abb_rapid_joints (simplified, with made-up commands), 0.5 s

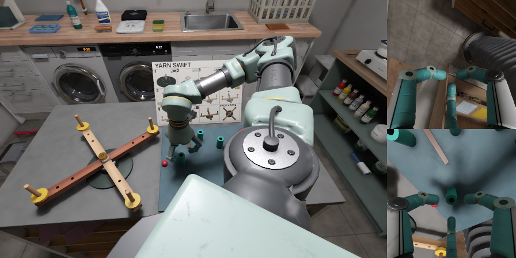R joints 82 85 -105 131 -132 86 54, 300 -398 82, 0 0 -100, -87 50 0, 53, tips 0 -34 135, 30 17 136, -30 17 135. L joints 120 65 -105 123 -111 114 -69, 381 318 295, 0 0 -100, 3 -100 0, 22, tips 0 19 133, 17 -10 133, -16 -9 133. Torso joints 451. Base. Head -61 47. Camera 64 -70 636, 33 -59 -73, -87 -49 0
T_ROB_R: MoveAbsJ [81.7,84.8,-105.4,131.0,-131.8,86.0,53.6], v10, fine, tool0;
T_ROB_R: g_MoveTo 52.8;
T_ROB_R: Set_thumb [0.0,-34.1,135.5];
T_ROB_R: Set_index [30.2,16.9,135.7];
T_ROB_R: Set_middle [-29.9,17.2,135.5];
T_ROB_L: MoveAbsJ [119.6,64.8,-105.3,122.7,-110.9,113.9,-69.3], v10, fine, tool0;
T_ROB_L: g_MoveTo 22.3;
T_ROB_L: Set_thumb [0.0,18.9,132.8];
T_ROB_L: Set_index [17.0,-9.6,132.8];
T_ROB_L: Set_middle [-16.4,-9.5,132.9];
Set_torso [450.9];
Set_base [0.0,0.0,0.0];
Set_head [-60.6,47.0];

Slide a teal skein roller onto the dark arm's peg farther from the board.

T_ROB_R: MoveAbsJ [80.6,84.1,-105.9,130.4,-132.3,84.5,54.6], v20, fine, tool0;
T_ROB_R: g_MoveTo 39.8;
T_ROB_R: Set_thumb [0.0,-29.1,132.5];
T_ROB_R: Set_index [23.0,13.2,132.8];
T_ROB_R: Set_middle [-22.8,13.1,132.6];
T_ROB_L: g_MoveTo 22.4;
T_ROB_L: Set_thumb [0.0,19.4,133.1];
T_ROB_L: Set_index [16.9,-9.5,132.7];
T_ROB_L: Set_middle [-16.3,-10.1,133.2];
Set_base [-0.2,0.0,0.0];
